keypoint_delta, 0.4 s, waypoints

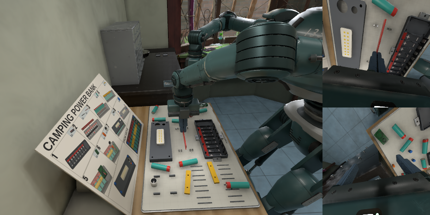R 152 362 857, 0 100 0, -32 0 -95, 110. L 62 431 546, 1 100 0, 100 -1 2, 1. Base. Camera 499, -3 52 85, 100 5 0

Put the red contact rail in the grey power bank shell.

R500500500 L562501485506499503515501503
